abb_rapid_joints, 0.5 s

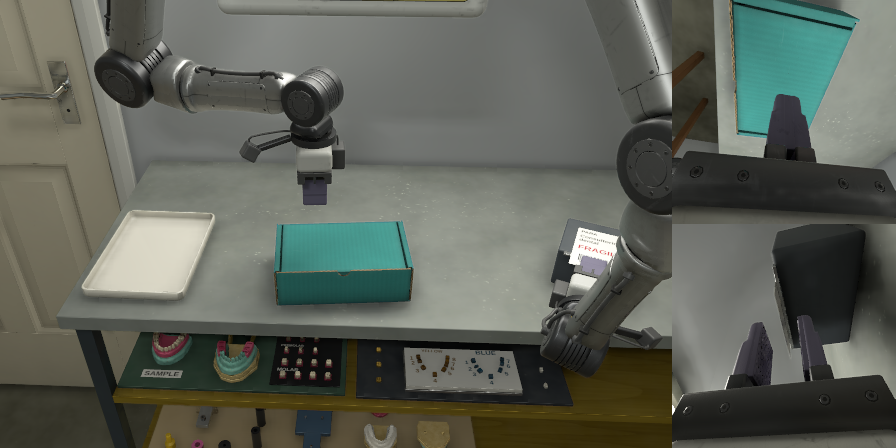R joints -46 20 -19 66 -128 -81 77, 14 -391 75, 92 -39 0, 0 0 -100, 28. L joints 26 25 -112 129 16 -96 28, 69 60 175, 0 0 -100, 100 9 0, 0. Torso joints 725. Base. Camera -780 -22 704, 82 5 -57, 5 -100 0
T_ROB_R: MoveAbsJ [-46.3,20.3,-19.3,65.5,-128.4,-80.6,77.2], vmax, fine, tool0;
T_ROB_R: g_MoveTo 27.7;
T_ROB_L: MoveAbsJ [26.4,24.7,-111.9,128.8,16.2,-96.4,27.9], vmax, fine, tool0;
T_ROB_L: g_MoveTo 0.0;
Set_torso [724.9];
Set_base [0.0,0.0,0.0];

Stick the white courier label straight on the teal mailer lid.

T_ROB_R: MoveAbsJ [-45.6,21.1,-18.7,66.9,-127.7,-78.6,76.6], vmax, fine, tool0;
T_ROB_R: g_MoveTo 11.7;
Set_base [0.0,0.1,0.0];
